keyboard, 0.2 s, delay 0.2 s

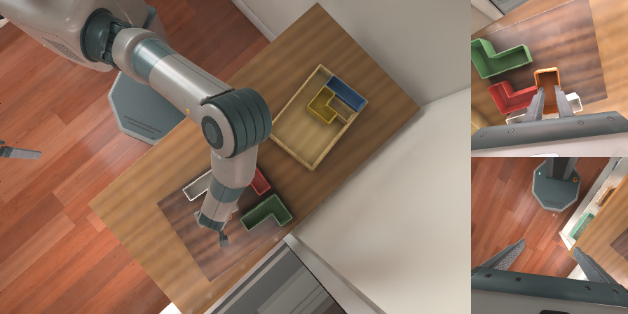R -645 833 105, 0 100 0, 92 0 -40, 128. L -49 1009 -91, 0 100 -1, -91 -1 -42, 27. Base. Camera 1128, 1 100 9, 100 -1 0

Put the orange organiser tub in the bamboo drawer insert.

L> d42 w32 e7 z3
